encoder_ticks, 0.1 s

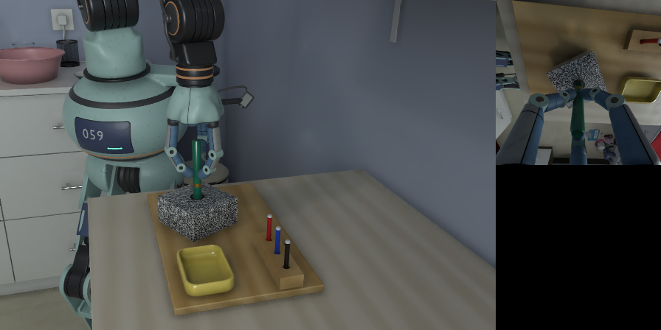R joints -40 34 101 -7 39 44, 370 333 115, 0 1 -100, 100 4 0, 9, tips 0 -13 146, 11 6 146, -11 7 146. Torso joints 280. Base. Camera 1126 563 446, -91 -17 -38, -19 98 2
1588,2434,3199,1967,2494,2545,9,0,-13,146,11,6,146,-11,7,146,280,0,0,2048

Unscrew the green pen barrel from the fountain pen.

1588,2437,3198,1967,2494,2544,0,0,-1,140,-4,-2,138,5,-2,136,280,0,0,2048
